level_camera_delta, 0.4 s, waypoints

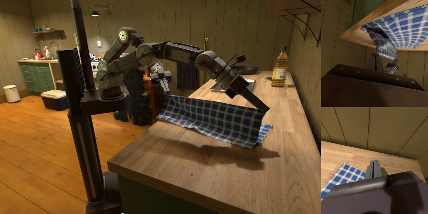R 345 255 615, 70 61 -39, -22 -33 -92, 2. L 19 263 910, 22 39 -90, 98 -9 20, 2. Camera 1297, -2 35 94, 100 5 0

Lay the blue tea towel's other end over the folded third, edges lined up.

R543522547484482501502 L539522554489467537503
